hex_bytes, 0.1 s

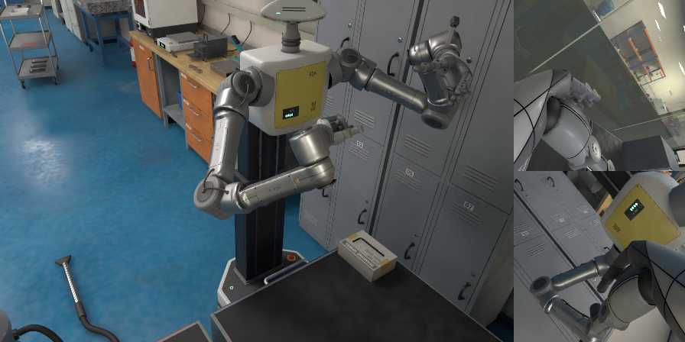R 275 492 974, 91 -6 40, -36 32 87, 8, tips 17 33 122, 19 68 123, 7 47 80, -11 44 71. L 452 346 948, -79 4 -61, -59 -32 74, 104, tips 9 10 133, 25 -112 135, 7 -113 135, -11 -113 131. Camera 1042, 0 55 84, 100 -1 0

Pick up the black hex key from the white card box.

8D383D84075D8A874CEBF800800800800800800800800800800800800800800800800800800000800800800800800800800800800800800800
